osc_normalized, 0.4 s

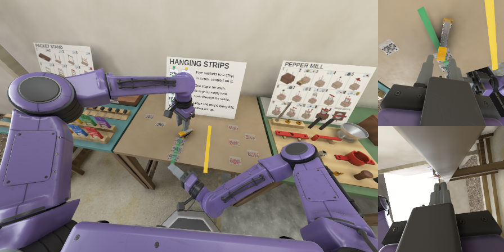R 340 95 762, 59 81 0, 0 0 -100, 2. L 509 61 853, -5 5 -100, -68 -73 0, 32. Base. Camera 127 5 1306, 64 4 -76, 7 -100 0

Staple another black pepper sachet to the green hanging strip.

[0.000, 0.000, 0.000, 0.000, 0.000, 0.000, 1.00, 0.010, -0.008, 0.028, -0.015, -0.001, 0.000, 0.32, 0.000, 0.000, 0.000]
